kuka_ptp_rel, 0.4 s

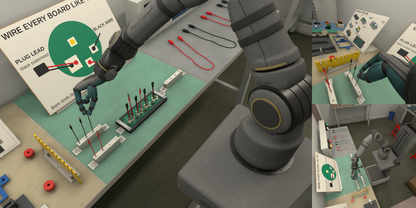R joints 15 34 27 106 57 30 -66, 489 200 117, -26 42 -87, 84 54 0, 0, tips 13 31 104, 14 45 106, 5 37 59. Torso joints 534. Base. Camera 18 404 635, 47 -49 -73, -75 -66 -4

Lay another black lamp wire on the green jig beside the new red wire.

PTP_REL {A1 0.68, A2 -4.75, A3 -1.41, A4 -0.09, A5 -2.47, A6 4.56, A7 4.27}
